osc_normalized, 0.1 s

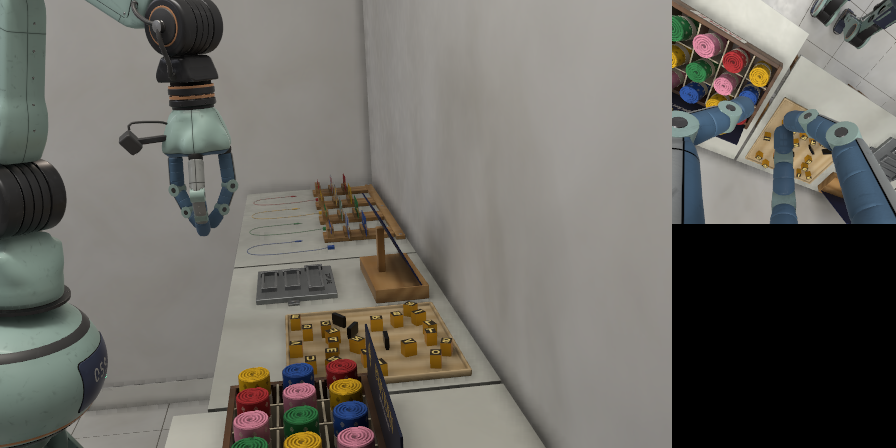R 291 -197 1101, 0 0 -100, -1 100 0, 20, tips 0 -37 146, 8 4 147, -8 4 147. Base. Camera 404 -1138 1326, 6 96 -25, 99 -8 -6

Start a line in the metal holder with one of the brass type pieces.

[0.119, 0.116, -0.093, 0.006, -0.003, 0.017, 0.72, 0.000, 0.000, 0.000, 0.000, 0.000, 0.000, 0.000, 0.000, 0.000, 0.000, 0.000, 0.000]
